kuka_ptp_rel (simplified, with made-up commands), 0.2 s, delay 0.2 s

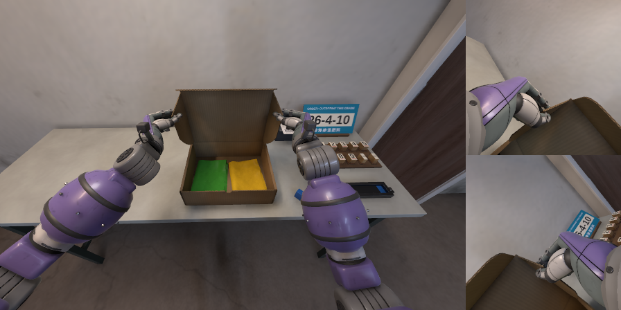R joints 30 11 -9 115 -6 -42 103, 596 -148 1095, 78 62 -14, 62 -78 1, 2, tips 17 37 125, 24 55 127, 7 54 125, -10 43 56. L joints 39 42 -34 116 -19 -50 148, 590 179 1093, 80 -58 -14, -59 -81 0, 3, tips 16 -38 124, 25 -56 127, 6 -56 125, -10 -43 56. Torso joints 492. Base. Head 0 46. Camera 133 0 1386, 70 0 -72, 0 -100 0

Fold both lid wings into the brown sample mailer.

R: PTP_REL {A1 0.26, A2 2.47, A3 0.37, A4 -0.63, A5 3.40, A6 1.47, A7 -0.36}
R: GRIP(13.4)
R: SET_thumb({thumb_x -1.1, thumb_y -5.5, thumb_z 0.8})
R: SET_index({index_x -1.1, index_y 6.1, index_z 0.0})
R: SET_middle({middle_x -0.2, middle_y 4.7, middle_z 0.5})
R: SET_ring({ring_x 0.0, ring_y -0.2, ring_z 1.5})
L: PTP_REL {A1 0.09, A2 1.71, A3 0.56, A4 -0.89, A5 1.80, A6 2.67, A7 0.04}
L: GRIP(14.4)
L: SET_thumb({thumb_x -1.1, thumb_y 5.7, thumb_z -0.1})
L: SET_index({index_x 1.1, index_y -9.1, index_z 0.1})
L: SET_middle({middle_x -0.1, middle_y -5.8, middle_z -0.1})
L: SET_ring({ring_x 0.0, ring_y -0.5, ring_z 2.0})
